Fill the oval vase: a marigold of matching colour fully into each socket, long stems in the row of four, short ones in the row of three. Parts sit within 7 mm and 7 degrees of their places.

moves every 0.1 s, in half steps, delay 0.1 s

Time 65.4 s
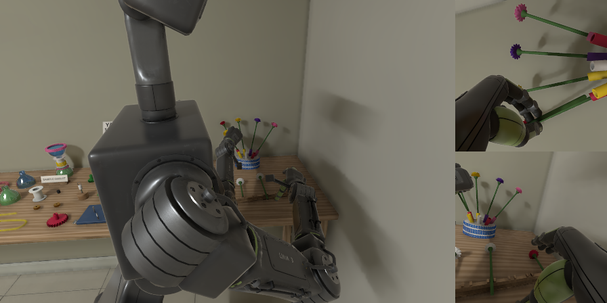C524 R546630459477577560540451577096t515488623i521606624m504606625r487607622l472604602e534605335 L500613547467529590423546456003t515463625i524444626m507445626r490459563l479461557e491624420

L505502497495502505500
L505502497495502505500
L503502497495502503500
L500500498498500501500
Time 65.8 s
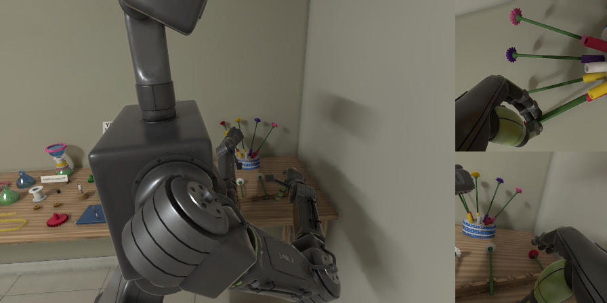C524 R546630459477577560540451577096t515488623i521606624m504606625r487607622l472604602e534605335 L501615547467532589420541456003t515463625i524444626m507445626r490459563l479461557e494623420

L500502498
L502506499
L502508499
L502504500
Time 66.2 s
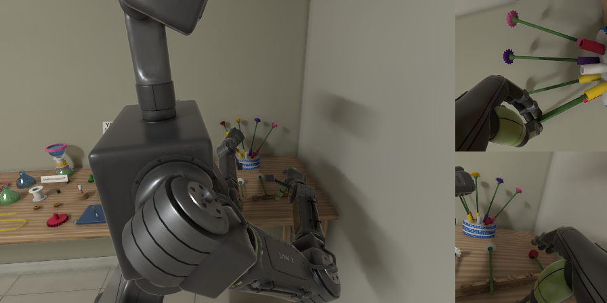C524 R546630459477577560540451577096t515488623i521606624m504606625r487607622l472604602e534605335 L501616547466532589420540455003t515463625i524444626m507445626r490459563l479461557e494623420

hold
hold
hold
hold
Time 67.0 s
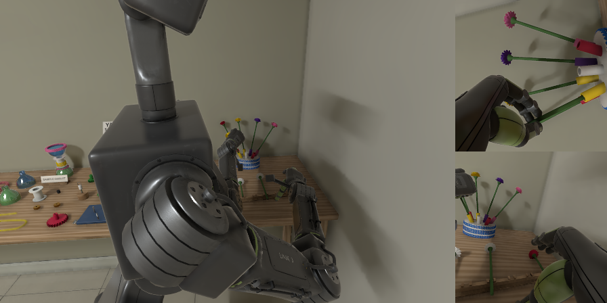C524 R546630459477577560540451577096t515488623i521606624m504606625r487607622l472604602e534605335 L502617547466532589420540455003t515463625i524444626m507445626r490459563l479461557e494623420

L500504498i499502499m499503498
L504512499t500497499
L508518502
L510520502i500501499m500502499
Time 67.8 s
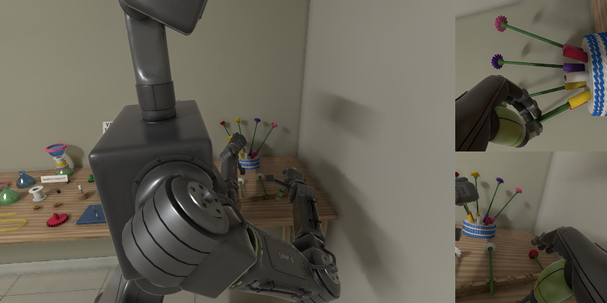C524 R546630459477577560540451577096t515488623i521606624m504606625r487607622l472604602e534605335 L505623548466532589420540455004t515463625i524444625m506445626r490459563l479461557e493624421

Lt500503499i500497500m500497499
Lt500505500i500495500m500495500
Lt500507500i500493500m500491500r500500501l500500501
Lt500505500m500493500r500500502l500500502
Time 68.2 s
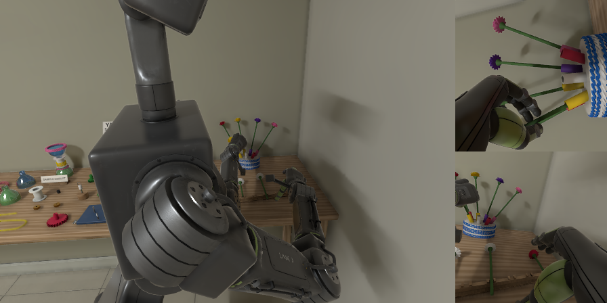C524 R546630459477577560540451577096t515488623i521606624m504606625r487607622l472604602e534605335 L505623548466532589420540455009t515466625i524442625m506442625r490459563l479461557e493624421

hold
Lr500500502
hold
hold
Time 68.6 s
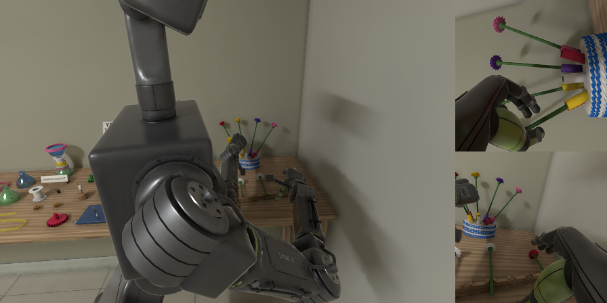C524 R546630459477577560540451577096t515488623i521606624m504606625r487607622l472604602e534605335 L505623548466532589420540455020t515471625i524436625m506436625r490459565l478461559e493624421

hold
hold
hold
hold
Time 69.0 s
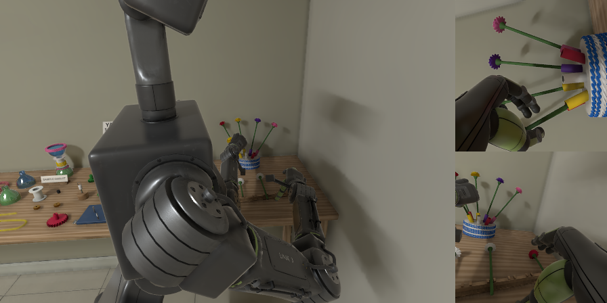C524 R546630459477577560540451577096t515488623i521606624m504606625r487607622l472604602e534605335 L505623548466532589420540455020t515471625i524436625m506436625r490459566l478461559e493624421

hold
hold
hold
L502498492498504501500
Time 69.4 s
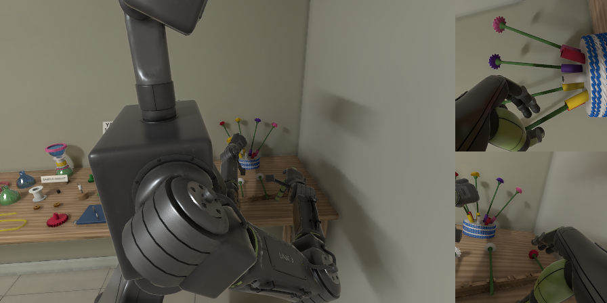C524 R546630459477577560540451577096t515488623i521606624m504606625r487607622l472604602e534605335 L505623548466532589420540455020t515471625i524436625m506436625r490459566l478461559e493624421

L505500487498508501500
L509500481498514500500
L507500479496522499500
L504500482494530499500e403526518
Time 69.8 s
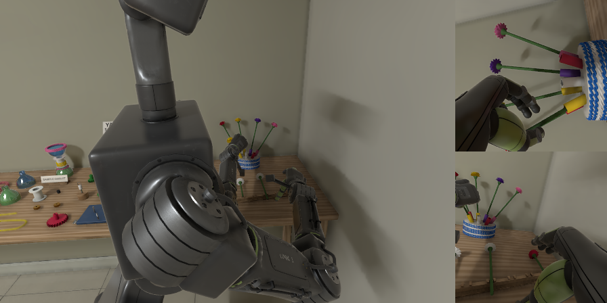C524 R546630459477577560540451577096t515488623i521606624m504606625r487607622l472604602e534605335 L506624546471533590418539459020t515471625i524436625m506436625r490459566l478461559e489625420

L503502488494534501500e381524533
L502502490492538500500
L505502489491538502500
L507502487491538502500
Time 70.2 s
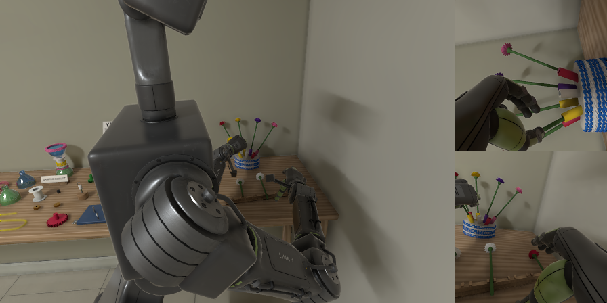C524 R546630459477577560540451577096t515488623i521606624m504606625r487607622l472604602e534605335 L509625543497539592409537481020t515471625i524436625m506435625r490459566l478461559e461629427

L509502488489538502500
L509502488489538504500
L511500488488538505500
L513500487486536505500
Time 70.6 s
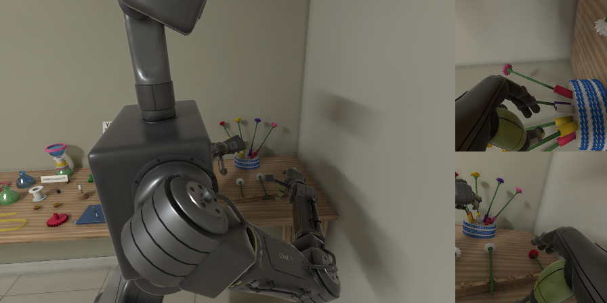C524 R546630459477577560540451577096t515488623i521606624m504606625r487607622l472604602e534605335 L511626541518545588406535502020t515471625i524436625m506435625r490459566l478461559e446626435

L518500486486536505500
L520502484486534507500
L523502483484534508500
L527500480483532510500
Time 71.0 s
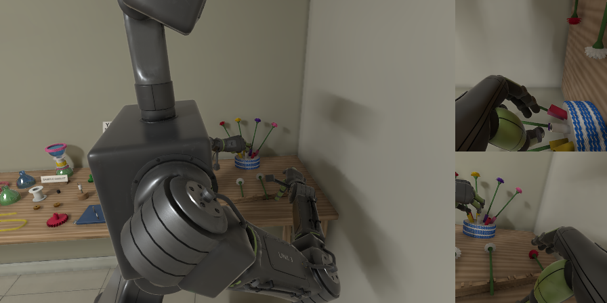C524 R546630459477577560540451577096t515488623i521606624m504606625r487607622l472604602e534605335 L517628538539556573408531525020t515471625i524436625m506435625r490459566l478461559e436618450

L532500479481532510500
L539498476479530511500
L546498472476528513500
L553496469474524512500
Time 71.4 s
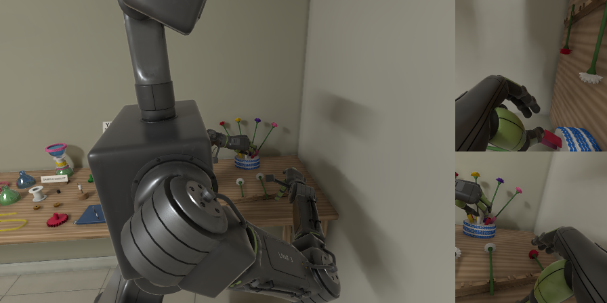C524 R546630459477577560540451577096t515488623i521606624m504606625r487607622l472604602e534605335 L525629533549569553414529542020t515471625i524436625m506435625r490459566l478461559e439612462

L557496466471520511500
L563494462468514513500
L567494459466508512500
L567494459465502510500
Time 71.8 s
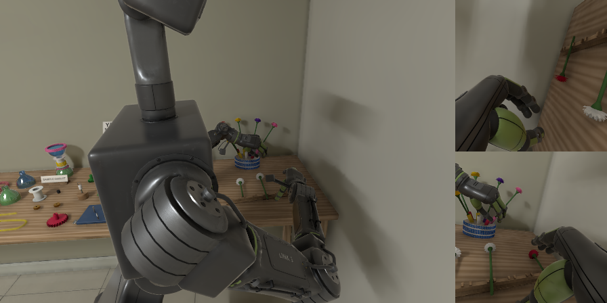C524 R546630459477577560540451577096t515488623i521606624m504606625r487607622l472604602e534605335 L536630526548581532417531547020t515471625i524436625m506435625r490459566l478461559e445608470

L566496458466498506500
L563498462466492504500
L558498463465486502500
L552502465466482498500
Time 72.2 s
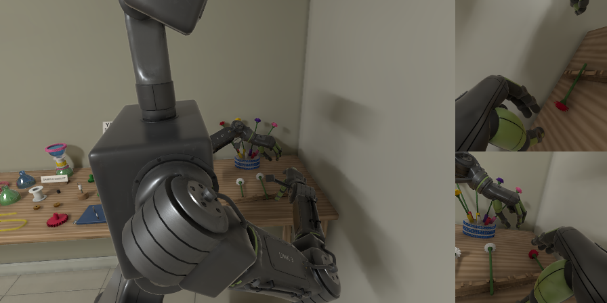C524 R546630459477577560540451577096t515488623i521606624m504606625r487607622l472604602e534605335 L551630517543590510415537537020t515471625i524436625m506435625r490459566l478461559e455605474

L547506466468480496500
L542510469471478493500
L538512472473476492500e524528467
L533518473479480493500e522528466
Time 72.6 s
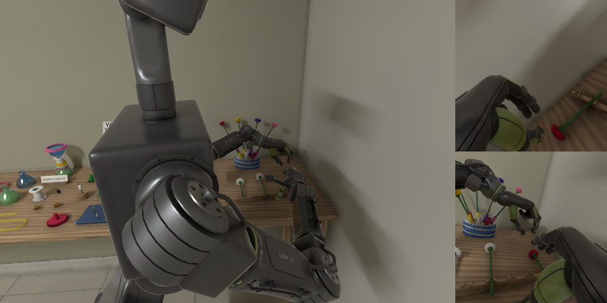C524 R546630459477577560540451577096t515488623i521606624m504606625r487607622l472604602e534605335 L563632509546588493412547511020t515471625i524436625m506435625r490459566l478461559e463610469

L530520476485484494500
L523520481490490498500
L513512487
L506504493500498500500
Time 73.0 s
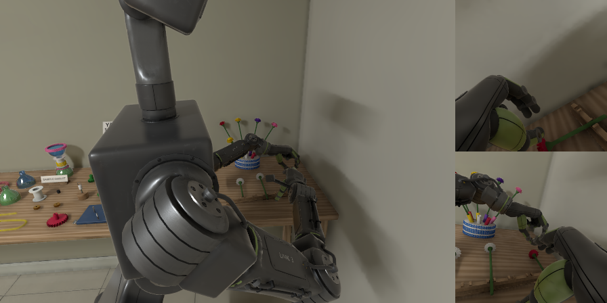C524 R546630459477577560540451577096t515488623i521606624m504606625r487607622l472604602e534605335 L569636505550586488413550497020t515471625i524436625m506435625r490459566l478461559e466613466

hold
L499496498500500498500
L497496497
hold
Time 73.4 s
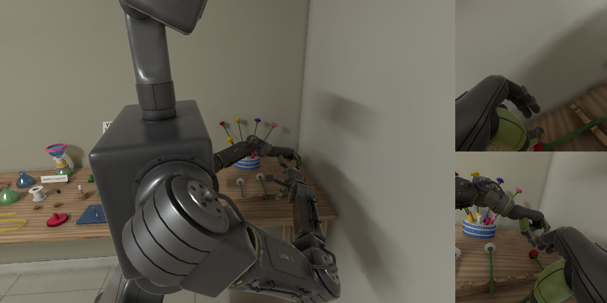C524 R546630459477577560540451577096t515488623i521606624m504606625r487607622l472604602e534605335 L570637504550586489414550496020t515471625i524436625m506435625r490459566l478461559e467614465

L499496498
Le515508487
Le529516474
Le534516469
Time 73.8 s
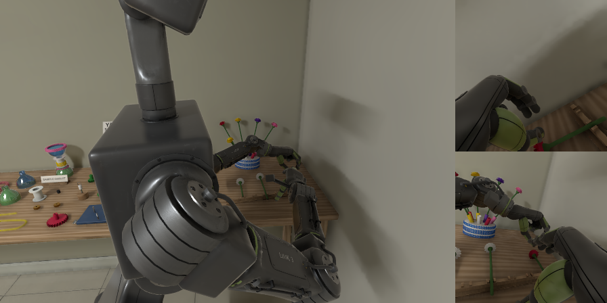C524 R546630459477577560540451577096t515488623i521606624m504606625r487607622l472604602e534605335 L570637504551586489414551496020t515471625i524436625m506435625r490459566l478461559e468614464

Le526510477
L499498498
hold
hold
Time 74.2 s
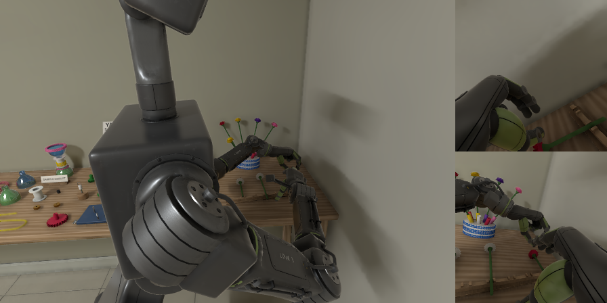C524 R546630459477577560540451577096t515488623i521606624m504606625r487607622l472604602e534605335 L570637504551586489414551496020t515471625i524436625m506435625r490459566l478461559e472617459

L497508497t500496500i500503500m500504500
L497522495t500496499i500502499m500501499r500500499
L498538491t500497500i500502500m500503500r500501500
L498548489t500497499i500501500m500501500r500500499
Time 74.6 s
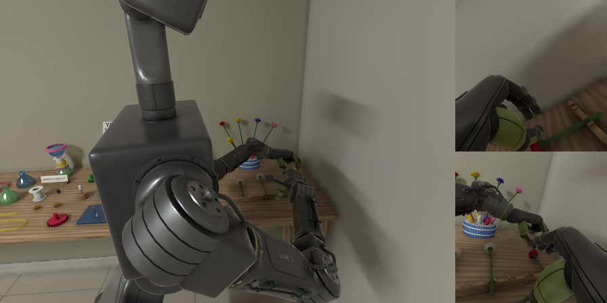C524 R546630459477577560540451577096t515488623i521606624m504606625r487607622l472604602e534605335 L570641504551585489414551496015t515468624i524438625m506438625r490459566l478461559e472617458

L500548490498500501500t500499500r500500501
L502538492t500498500r500500499
L503526495t500501500r500500501
L505514495t500496500i500504500m500504500
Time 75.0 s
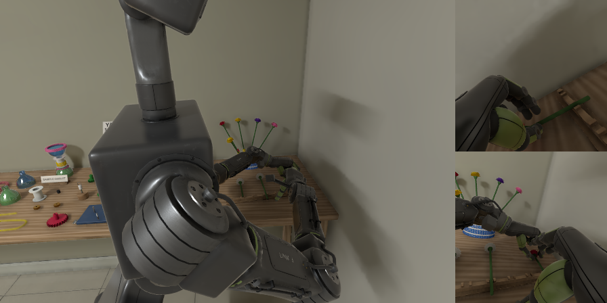C524 R546630459477577560540451577096t515488623i521606624m504606625r487607622l472604602e534605335 L570651503550586488413550496012t515466624i524439625m506439625r491460565l478461559e474618456

L503504497
L501500496i500505500m500505500
Lt500496500i500505500m500505500
Lt500498500i500505500m500505500
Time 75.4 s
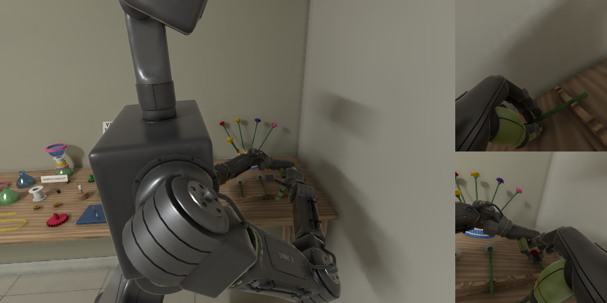C524 R546630459477577560540451577096t515488623i521606624m504606625r487607622l472604602e534605335 L571652502550586488414550496005t515463624i524444626m506443625r491460566l478461559e475618456

Lt500498499i500501499m500500499r500500499
Lr500500498l501500499
Lt500498499
Lt500500501i500501501m500501501r500500501l500500499
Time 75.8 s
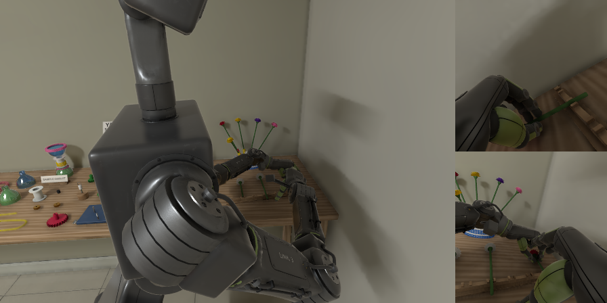C524 R546630459477577560540451577096t515488623i521606624m504606625r487607622l472604602e534605335 L571653502550586488413550496004t515463624i524444625m506443625r491460565l479461558e475618456

Lt500502501i500500501m500500501l499500501
Lt500504500i500498500m500498500
Lt500505500i500495500m500495500
Lt500503500i500494500l501500500
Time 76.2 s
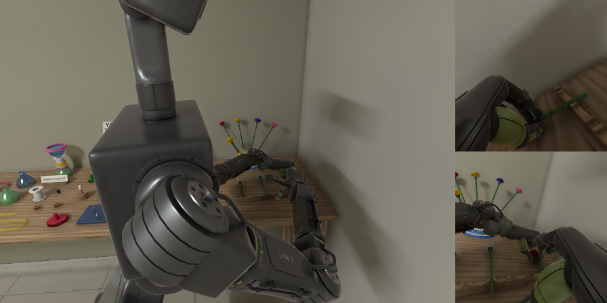C524 R546630459477577560540451577096t515488623i521606624m504606625r487607622l472604602e534605335 L571653502550586488413550496008t515466625i524443626m506442625r491460566l478461559e475618456

Lt500501500i500497500l501500500
hold
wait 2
Lt500493500i500507500m500506500
L499498498
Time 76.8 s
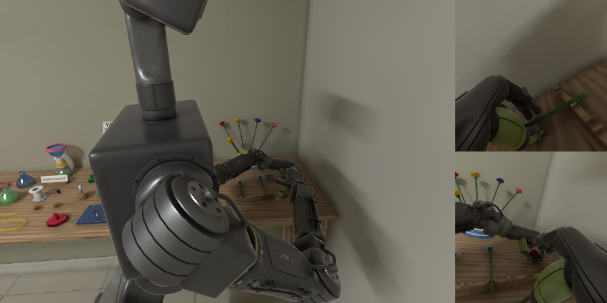C524 R546630459477577560540451577096t515488623i521606624m504606625r487607622l472604602e534605335 L571653502550586488413550496011t515466625i524440626m506440626r491460566l479461559e475618456

L500498498t500494499i499507499m500506499
L500498498m500507499
Lt500496499m500502499r500500499
Lr499500498l500500499
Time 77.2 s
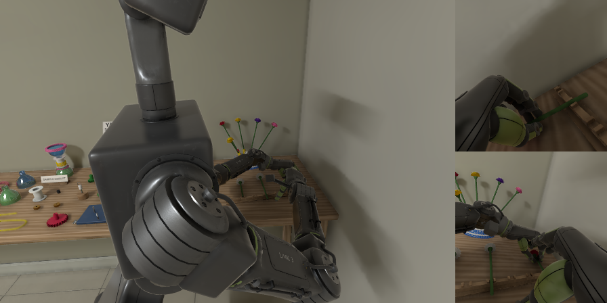C524 R546630459477577560540451577096t515488623i521606624m504606625r487607622l472604602e534605335 L572653502550586488413550496003t515463625i524445626m507445626r491460566l479461559e475618456

Lr499500497
L499496498l500500498
L499488498502500499500
L496476499506502499500
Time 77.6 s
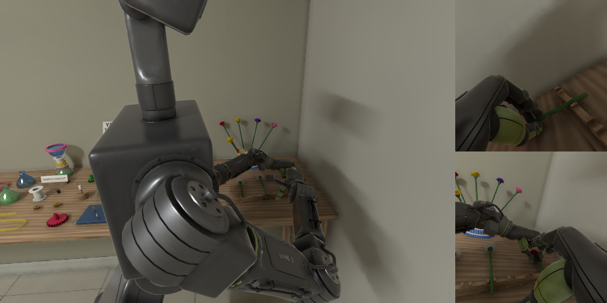C524 R546630459477577560540451577096t515488623i521606624m504606625r487607622l472604602e534605335 L572653502550586488413550496003t515463625i524445626m506444626r490460564l478461557e475618456

L494458501512504501500e493500504
L491444502518506500500
L489436502525510500500
L485436505531512499500
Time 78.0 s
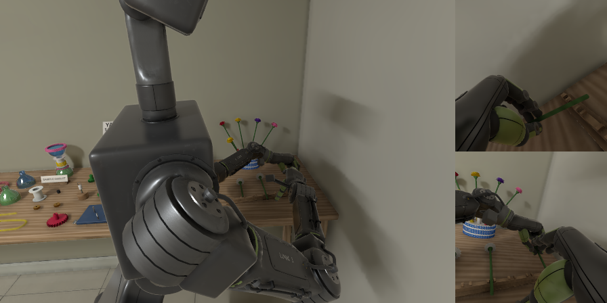C524 R546630459477577560540451577096t515488623i521606624m504606625r487607622l472604602e534605335 L570644503550587495413550504003t515463625i524445626m506444626r490460563l478461557e473619457

L480440507533512500500
L477442509535514500500
L475446510535514498500
L472448514535512498500
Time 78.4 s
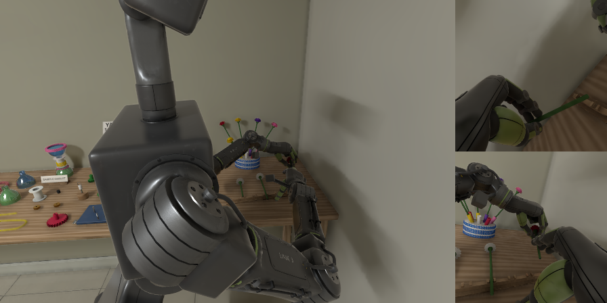C524 R546630459477577560540451577096t515488623i521606624m504606625r487607622l472604602e534605335 L566631506550586513415546525003t515463625i524445626m506444626r490460563l478461557e467617461

L470452515535512500500
L467454517535514500500
L467458519535514500500
L464462522535514500500
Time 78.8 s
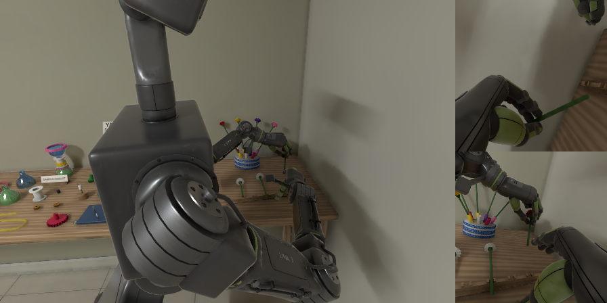C524 R546630459477577560540451577096t515488623i521606624m504606625r487607622l472604602e534605335 L560622510552580530418536544003t515463625i524445626m506444626r490460563l478461557e460614465

L464466522535514500500e476488513
L463468524535512498500
L464472522535512498500
L463476524535514500500
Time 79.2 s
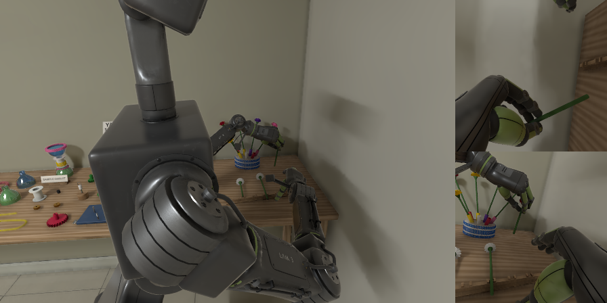C524 R546630459477577560540451577096t515488623i521606624m504606625r487607622l472604602e534605335 L552615516555570545423523559003t515463625i524445626m506444626r490460563l478461557e454611468

L465478527535514500500
L465482527535512500500
L467488525535512500500
L469490526535514500500
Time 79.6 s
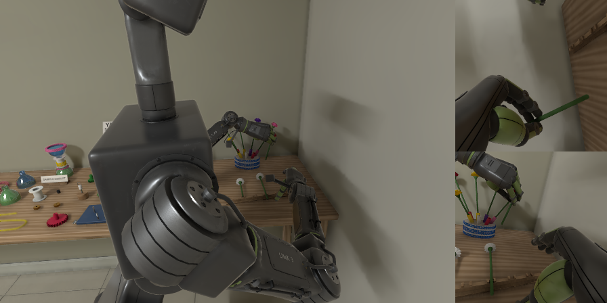C524 R546630459477577560540451577096t515488623i521606624m504606625r487607622l472604602e534605335 L545610522560557556429505570003t515463625i524445626m506444626r490460563l478461557e448609469

L471492528535514500500
L473496528535512500500
L475502527535512500500
L477506525535512500500
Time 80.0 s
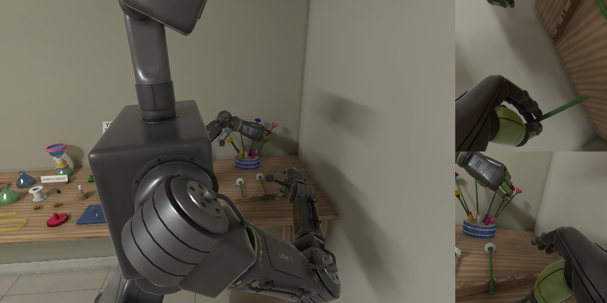C524 R546630459477577560540451577096t515488623i521606624m504606625r487607622l472604602e534605335 L539609529565542563436485576003t515463625i524445626m506444626r490460563l478461557e444607470

L484508525535512500500
L488512526535512500500
L492514525531512499500
L495516521525510500500
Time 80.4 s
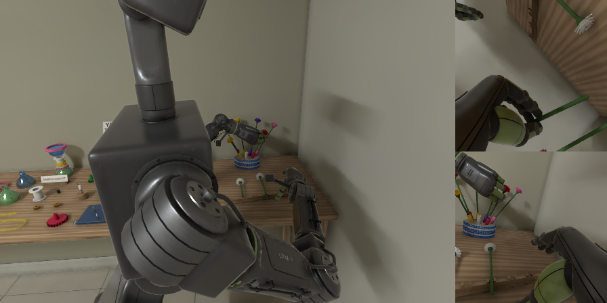C524 R546630459477577560540451577096t515488623i521606624m504606625r487607622l472604602e534605335 L536611535571526566443466575003t515463625i524445626m506444626r490460563l478461557e442608469

L498514516516506500500
L500510510508502500500
L499502504504502499500
hold
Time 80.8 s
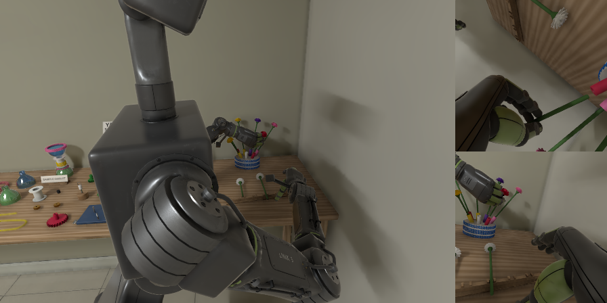C524 R546630459477577560540451577096t515488623i521606624m504606625r487607622l472604602e534605335 L536614539574518565446458573003t515463625i524445626m506444626r490460563l478461557e443608469

L499496498500500500500
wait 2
L499500498498498501500
L500502500494498501500
L500502500494498501500
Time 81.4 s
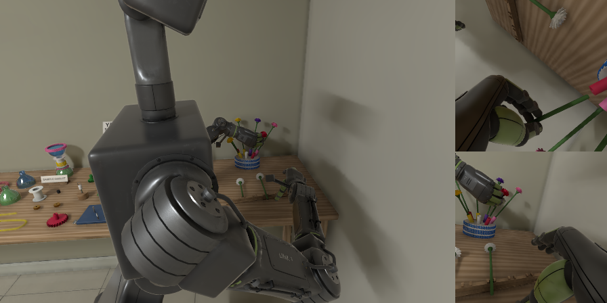C524 R546630459477577560540451577096t515488623i521606624m504606625r487607622l472604602e534605335 L536615539574519565446458573003t515463625i524445626m506444626r490460563l478461557e443608469

L500502498496498501500
L498506500
L496508501
L494506501
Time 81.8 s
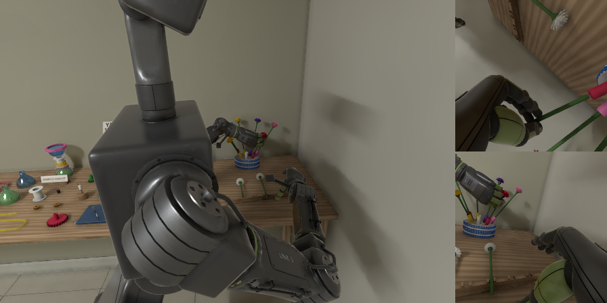C524 R546630459477577560540451577096t515488623i521606624m504606625r487607622l472604602e534605335 L536616539573522565446460574003t515463625i524445626m506444626r490460563l478461557e444608469

L496502499
L496500499
hold
L499498498
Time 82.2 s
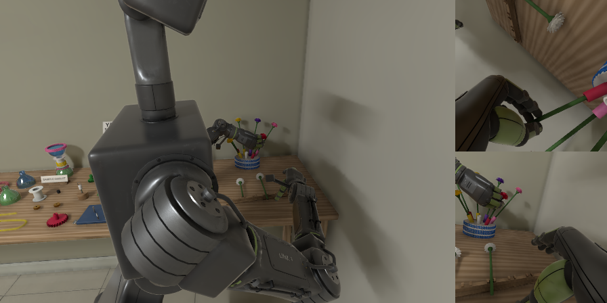C524 R546630459477577560540451577096t515488623i521606624m504606625r487607622l472604602e534605335 L536618540573522565446460574003t515463625i524445626m506444626r490460563l478461557e444608469

hold
hold
hold
hold
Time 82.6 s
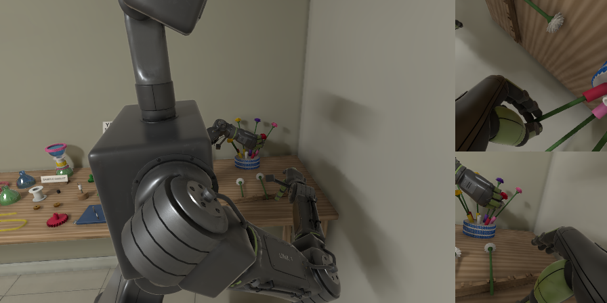C524 R546630459477577560540451577096t515488623i521606624m504606625r487607622l472604602e534605335 L536618540573522565446460574003t515463625i524445626m506444626r490460563l478461557e444608469

hold
hold
L496504499
L493512502
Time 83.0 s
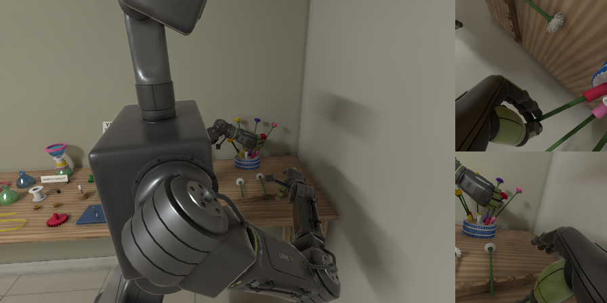C524 R546630459477577560540451577096t515488623i521606624m504606625r487607622l472604602e534605335 L536618540573522565446460574003t515463625i524445626m506444626r490460563l478461557e444608469

L491518504
L490518506
L491516504
L493512502t501497499i500502499
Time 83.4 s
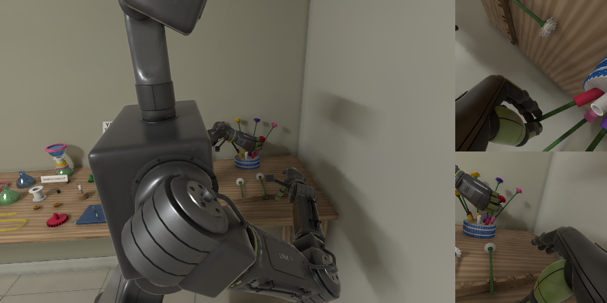C524 R546630459477577560540451577096t515488623i521606624m504606625r487607622l472604602e534605335 L534622541573522565446460574003t515463625i524445626m506444626r490460563l478461557e444609468

L496506501t500499500i500501500m500501500
L498500500t500501500i500499500m500499500
L499498498t500503500i500497500m500496500
Lt500505500i500494500m500494500
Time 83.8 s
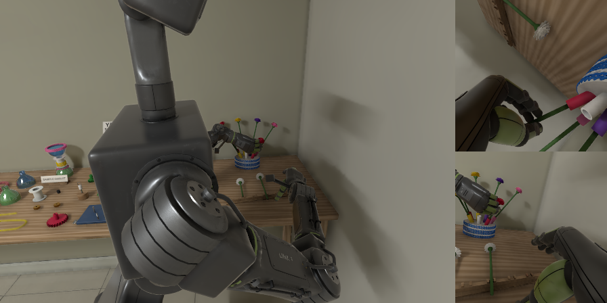C524 R546630459477577560540451577096t515488623i521606624m504606625r487607622l472604602e534605335 L534624542573522565446460574005t515464625i524444626m507443626r490460563l478461557e444609468

Lt500508500i500491500m500493500r500500501l500500501
Lt500506500i500494500r500500502l500500502
Lt500503499
Lt500500499
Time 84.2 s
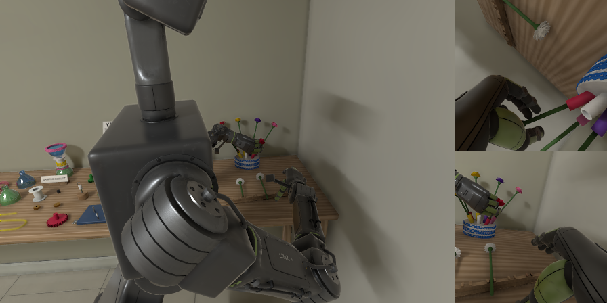C524 R546630459477577560540451577096t515488623i521606624m504606625r487607622l472604602e534605335 L534624542573522565446460574020t515471625i524436626m507436626r490460565l478461558e444609468

Lr500500501l501500501
hold
hold
hold
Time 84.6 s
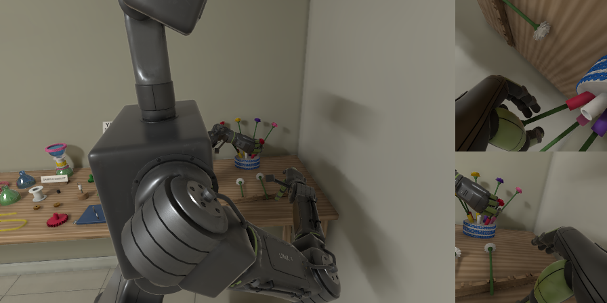C524 R546630459477577560540451577096t515488623i521606624m504606625r487607622l472604602e534605335 L534624542573522565446460574020t515471624i524436626m507436626r490460566l479461559e444609468

hold
hold
hold
hold
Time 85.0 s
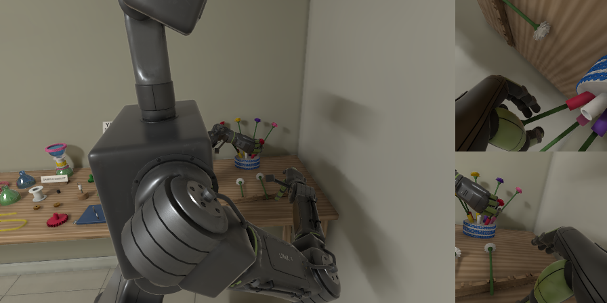C524 R546630459477577560540451577096t515488623i521606624m504606625r487607622l472604602e534605335 L534624542573522565446460574020t515471624i524436626m507436626r490460566l479461560e444609468

hold
hold
hold
hold
